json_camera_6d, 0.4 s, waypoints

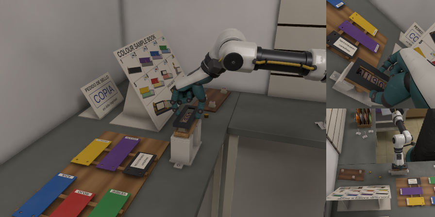R 69 13 849, 1 91 41, -94 -13 32, 27, tips 15 18 124, 15 74 125, 6 45 63, -10 42 56, -22 42 51. Base. Camera 496, -1 -91 -42
{"arm": {"position": [0.069, 0.013, 0.849], "rotation": [-0.350, 0.389, -0.852, -0.937, -0.133, 0.324], "gripper": 0.027, "thumb": [0.015, 0.018, 0.124], "index": [0.015, 0.074, 0.125], "middle": [0.006, 0.045, 0.063], "ring": [-0.010, 0.042, 0.056], "little": [-0.022, 0.042, 0.051]}, "base": [0.000, 0.000, 0.000]}

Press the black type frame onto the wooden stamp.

{"arm": {"position": [0.067, 0.022, 0.855], "rotation": [-0.350, 0.376, -0.858, -0.937, -0.142, 0.320], "gripper": 0.012, "thumb": [0.016, 0.031, 0.122], "index": [0.016, 0.061, 0.123], "middle": [0.006, 0.045, 0.063], "ring": [-0.011, 0.043, 0.056], "little": [-0.021, 0.041, 0.051]}, "base": [0.000, 0.000, 0.000]}
